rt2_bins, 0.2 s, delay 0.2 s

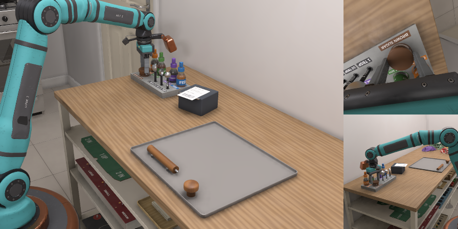R 692 458 62, 0 0 -100, -1 100 0, 55. Base. Camera 275 -1255 680, 28 86 -44, 95 -30 0

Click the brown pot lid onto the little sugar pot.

0 128 128 126 128 128 128 154 128 128 128
